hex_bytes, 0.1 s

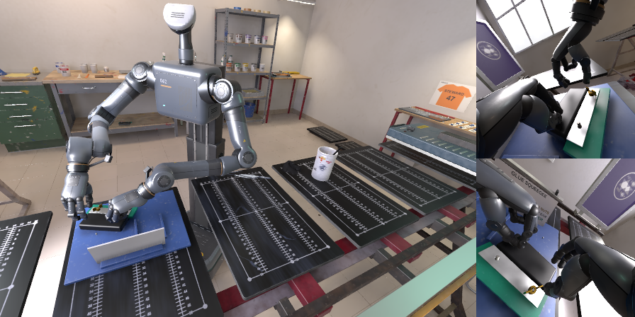R -494 587 580, -1 100 1, 14 1 -99, 42, tips 17 18 124, 26 76 125, 6 76 124, -13 41 66. L -390 606 574, -43 90 -1, 64 32 70, 0, tips 16 -41 122, 24 -52 125, 6 -50 123, -13 -41 61. Base. Camera 648, 4 50 86, 100 -8 0

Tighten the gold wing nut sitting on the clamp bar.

8407858068008008008B2800800800800800800800800800800800800800800800800800800FF6800800800800800800800800800800800800800800800
